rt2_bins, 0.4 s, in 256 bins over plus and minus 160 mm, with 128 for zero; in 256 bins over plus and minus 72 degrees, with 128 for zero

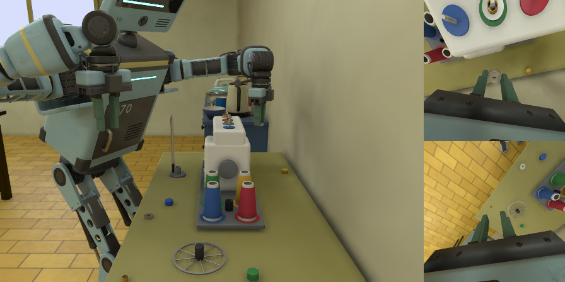R 397 -404 345, 0 -1 -100, 20 98 -1, 26. L 552 165 260, 1 0 -100, -3 100 0, 28. Base. Camera 968 -958 517, -46 85 -27, 88 48 0

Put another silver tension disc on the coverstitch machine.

0 128 128 128 128 128 128 195 86 83 168 128 128 122 255 128 128 128
